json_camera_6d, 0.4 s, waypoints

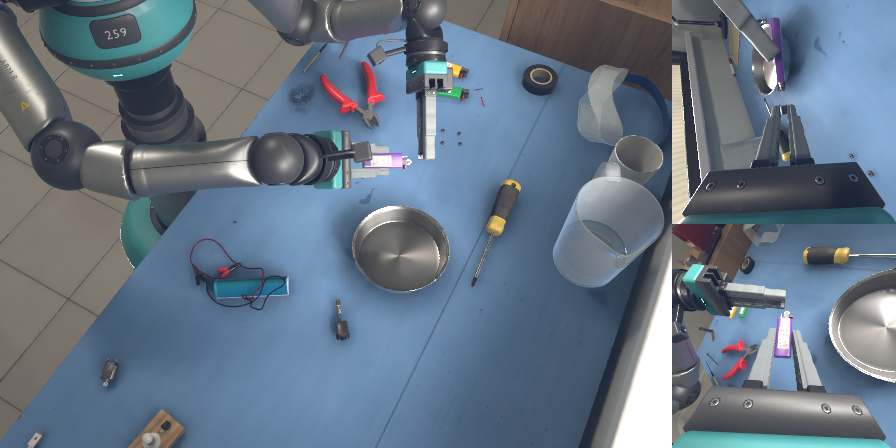R 70 -99 976, 64 -7 77, 2 100 8, 23. L 146 -116 1005, 2 100 6, -25 -6 97, 10. Camera 885, -1 -51 -86
{"right": {"position": [0.070, -0.099, 0.976], "rotation": [0.769, 0.035, -0.638, 0.018, 0.997, 0.076], "gripper": 0.023}, "left": {"position": [0.146, -0.116, 1.005], "rotation": [-0.969, 0.033, -0.244, -0.245, -0.058, 0.968], "gripper": 0.010}}

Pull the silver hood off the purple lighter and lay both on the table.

{"right": {"position": [0.070, -0.099, 0.976], "rotation": [0.769, 0.035, -0.638, 0.018, 0.997, 0.077], "gripper": 0.000}, "left": {"position": [0.160, -0.116, 1.009], "rotation": [-0.970, 0.036, -0.241, -0.243, -0.059, 0.968], "gripper": 0.000}}
